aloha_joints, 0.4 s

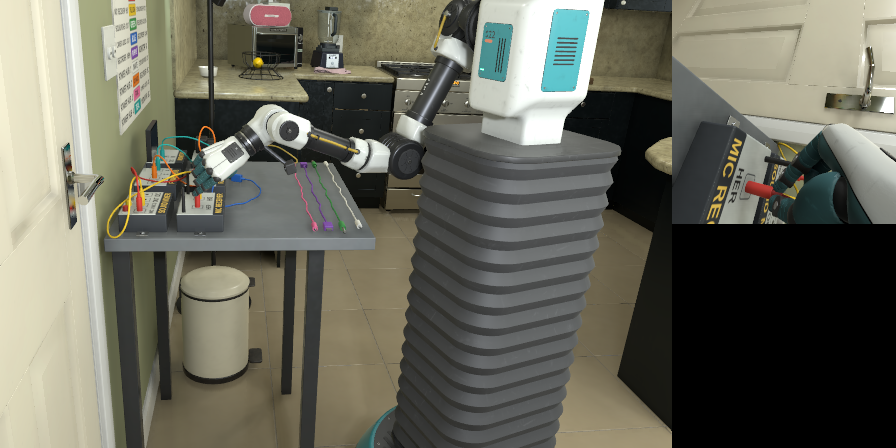R joints 19 3 91 3 -55 -63, 606 -283 932, 50 -52 -69, 70 71 -4, 0, tips 14 38 124, 16 54 126, 6 45 63, -10 43 56, -22 42 51. Torso joints 415. Base. Camera 914 994 1338, -43 -84 -34, -90 44 6
[0.340, 0.050, 1.592, 0.061, -0.964, -1.093, 0.00, 0.014, 0.038, 0.124, 0.016, 0.054, 0.126, 0.006, 0.045, 0.063, -0.010, 0.043, 0.056, -0.022, 0.042, 0.051, 0.415, 0.000, 0.000, 0.000]

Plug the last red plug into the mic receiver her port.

[0.342, 0.050, 1.593, 0.060, -0.976, -1.092, 0.00, 0.016, 0.047, 0.120, 0.018, 0.045, 0.121, 0.006, 0.045, 0.065, -0.010, 0.042, 0.060, -0.021, 0.041, 0.054, 0.415, 0.000, 0.000, 0.000]
